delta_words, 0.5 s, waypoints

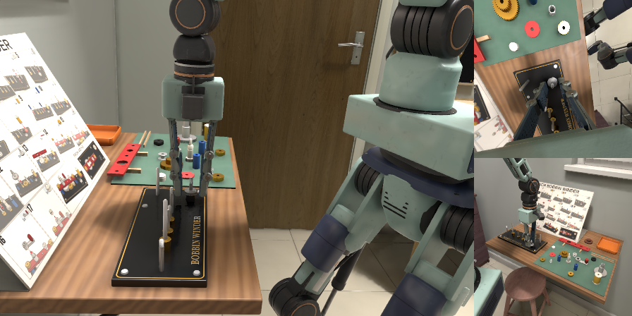R -60 289 629, 0 100 0, 100 0 8, 29. Base. Camera 1137, 3 35 94, 100 -7 0

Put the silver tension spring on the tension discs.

R up 28 away 2 tipaway 0 B500500500
